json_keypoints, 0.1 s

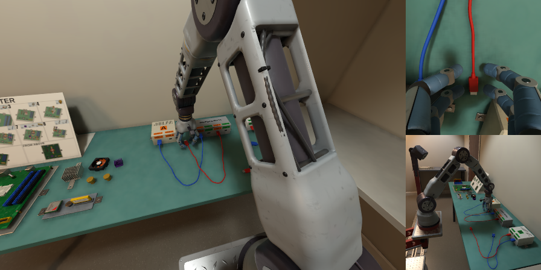R 844 128 28, 3 1 -100, -22 98 0, 29, tips 18 -23 147, 18 23 147, -18 23 146, -18 -23 147. Base. Head -13 40. Camera 319 171 514, 75 -18 -64, -23 -97 0
{"arm": {"points": [841.0, 127.0, 148.3, 849.5, 104.3, 28.3, 838.8, 152.2, 28.5], "thumb": [18.3, -22.5, 146.6], "index": [18.4, 22.6, 146.6], "middle": [-18.4, 22.7, 146.4], "ring": [-18.4, -22.8, 146.5]}, "base": [0.0, 0.0, 0.000], "head": [-0.231, 0.699]}

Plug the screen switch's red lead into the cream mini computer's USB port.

{"arm": {"points": [845.1, 128.7, 135.4, 849.3, 109.9, 15.4, 840.6, 147.6, 15.4], "thumb": [18.3, -15.9, 146.6], "index": [18.4, 15.5, 146.6], "middle": [-18.4, 16.2, 146.4], "ring": [-18.4, -16.3, 146.5]}, "base": [0.0, 0.1, 0.000], "head": [-0.229, 0.697]}
